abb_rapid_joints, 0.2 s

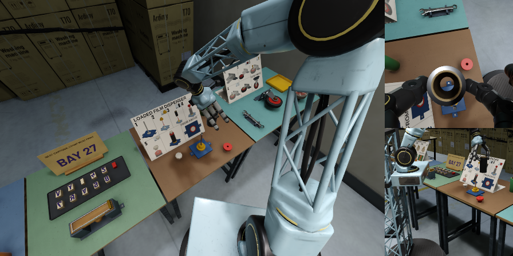R joints -5 25 36 114 -51 63 -140, 609 204 1120, 25 -43 -87, -87 -49 0, 51, tips 0 -42 176, 30 95 176, 0 32 178, -30 103 173. Torso joints 565. Camera 15 216 1710, 61 10 -79, 16 -99 0
MoveAbsJ [-4.7,25.3,36.0,113.5,-51.2,63.4,-139.6], vmax, fine, tool0;
g_MoveTo 50.8;
Set_thumb [0.0,-41.7,175.6];
Set_index [30.3,95.1,175.9];
Set_middle [0.0,32.4,177.6];
Set_ring [-30.3,103.2,173.2];
Set_torso [565.2];

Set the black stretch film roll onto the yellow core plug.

MoveAbsJ [-5.7,24.9,36.4,114.2,-50.8,63.8,-138.3], vmax, fine, tool0;
g_MoveTo 36.2;
Set_thumb [0.0,-23.5,171.7];
Set_index [30.3,95.0,176.0];
Set_middle [0.0,5.9,169.4];
Set_ring [-30.3,108.4,169.6];
